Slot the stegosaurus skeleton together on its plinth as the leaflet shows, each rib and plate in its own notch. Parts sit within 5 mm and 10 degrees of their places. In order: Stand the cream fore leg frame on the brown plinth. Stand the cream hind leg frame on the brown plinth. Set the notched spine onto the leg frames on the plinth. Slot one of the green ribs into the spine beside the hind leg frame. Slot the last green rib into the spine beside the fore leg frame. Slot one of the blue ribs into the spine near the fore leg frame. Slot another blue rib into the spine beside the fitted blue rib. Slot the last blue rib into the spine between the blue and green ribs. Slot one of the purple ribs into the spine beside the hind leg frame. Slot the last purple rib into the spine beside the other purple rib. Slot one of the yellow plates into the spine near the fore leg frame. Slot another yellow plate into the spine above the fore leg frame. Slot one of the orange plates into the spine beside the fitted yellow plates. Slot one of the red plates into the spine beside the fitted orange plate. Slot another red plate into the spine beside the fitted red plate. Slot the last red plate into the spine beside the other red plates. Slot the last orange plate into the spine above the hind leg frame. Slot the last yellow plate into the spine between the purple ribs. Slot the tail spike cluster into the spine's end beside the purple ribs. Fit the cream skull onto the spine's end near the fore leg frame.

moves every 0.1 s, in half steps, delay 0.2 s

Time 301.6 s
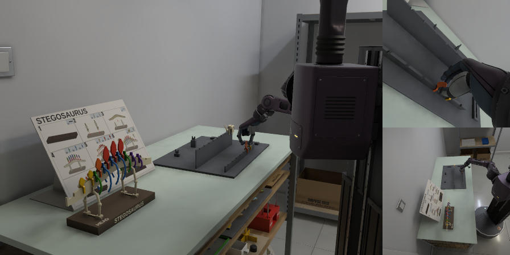C513 R558606627500600500411500546016t513525605i520554606m506554606r492534555l482533550e622565567

hold
Rt500506500i500494500m499494500
hold
Rt500506499i500493499m500494499
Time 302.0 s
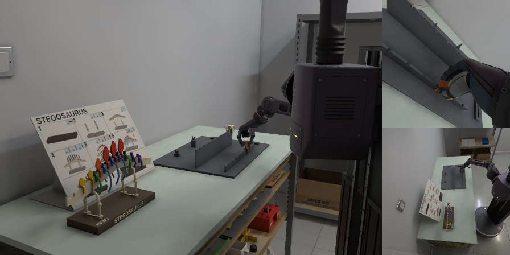C513 R558606627500600500411500546014t513526605i520553606m506553606r492534555l482533550e622565567

Rt500506499i500493499m500494499
Rt500505500i500494500m500494500
Rt500499500i500497500m500497500
Rt500504498i499499499m500499499l500500499
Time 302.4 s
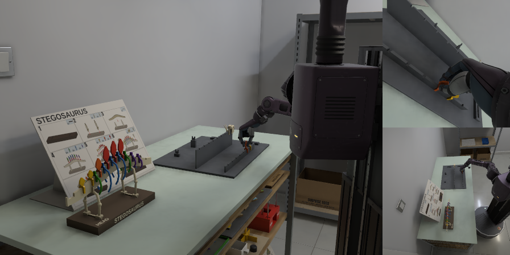C513 R558606627500600500411500546002t513531605i520546606m505546606r492534555l482533550e622565567

Rt501510496i498497497m500498497r500500497l500500498
Rt501512496i499500499l501500498
Rt501512496i499496498m500495498l501500498
Rt501510497r500500498l501500498
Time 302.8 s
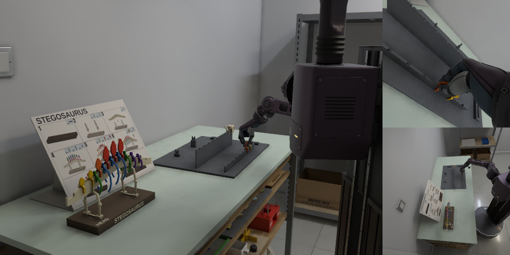C513 R558606627500600500411500546001t513532604i519545606m505546605r492534553l482533549e622565567

R497492497i499493497m499494498r500500498
R497478497r500500498l500500498
R495460496
R479448485i499495498r500500498l500500498
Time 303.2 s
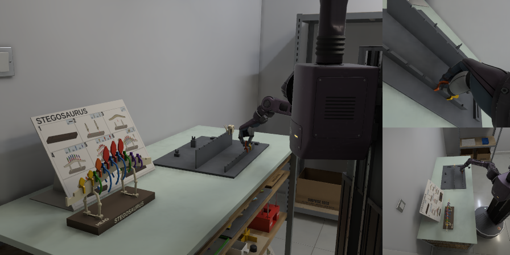C513 R558605627500600500411500546000t513532604i520545605m505545605r492534551l482533546e622564567

R451446468
R423450451e481486521
R409458443r500501498l500501498e471490527
R404464437e463488531
